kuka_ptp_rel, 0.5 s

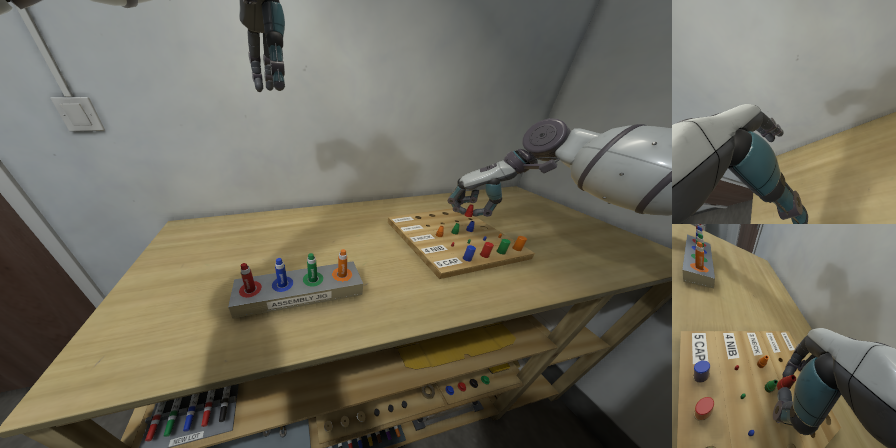R joints -17 89 60 89 112 -69 -40, 642 -658 931, -1 0 -100, 82 58 -1, 7, tips 24 37 133, 27 73 135, 9 56 78. L joints 148 6 -71 69 70 -100 58, 819 -144 1276, 0 0 -100, -100 0 0, 119, tips 22 14 152, 30 -130 154, 6 -130 154. Torso joints 289. Base. Camera 257 -37 1262, 78 -36 -52, -41 -91 0

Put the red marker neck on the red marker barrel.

R: PTP_REL {A1 2.32, A2 1.53, A3 -1.75, A4 14.18, A5 -5.66, A6 4.70, A7 16.14}
R: GRIP(0.0)
